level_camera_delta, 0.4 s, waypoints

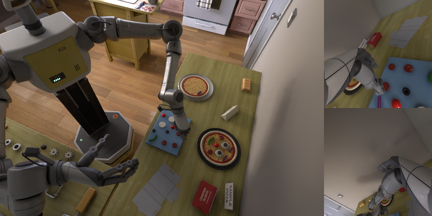R -121 486 172, 66 17 73, 74 -2 -67, 104, tips 9 -10 133, 25 112 135, 7 113 135, -11 113 131. L 101 903 413, 1 100 -1, -44 2 90, 22, tips 15 -24 122, 17 -78 124, 7 -47 80, -11 -44 71. Camera 1831, 0 84 54, 100 0 0

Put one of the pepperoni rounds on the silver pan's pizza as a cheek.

R500500499500500500500 L478526454499507500499t500500500i500500500m500500500r500500499
